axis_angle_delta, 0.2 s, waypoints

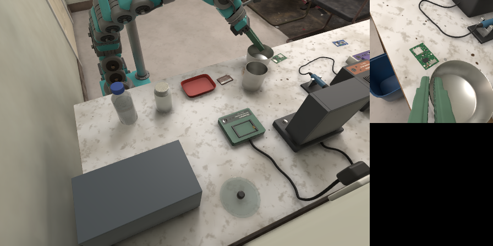R 412 552 853, 45 57 -69, 84 -53 10, 6. Camera 947 27 1334, -54 21 -81, 38 92 -1

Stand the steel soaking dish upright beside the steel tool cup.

position: 0.3 0.2 -1.7; rotation: 0.63 -0.11 0.76 0.8; gripper: 0.0
